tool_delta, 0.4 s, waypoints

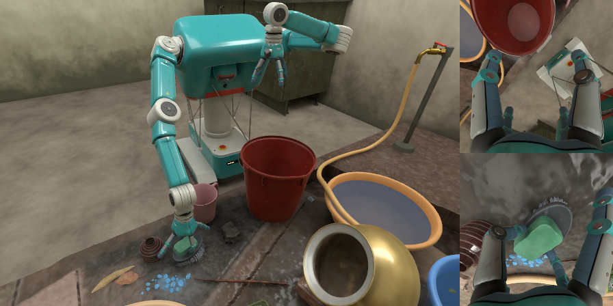R -156 748 545, -5 100 -7, 65 -2 -76, 48, tips 0 -30 123, 96 0 108, 0 32 123, -96 0 109. L 153 283 941, 0 100 0, -90 0 -44, 126, tips 0 73 123, 73 0 123, 0 -73 123, -73 0 123. Camera 798, 0 55 83, 100 0 0

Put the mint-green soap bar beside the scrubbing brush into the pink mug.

R500500500500500500480t500529484i496500504m500459474r505500504
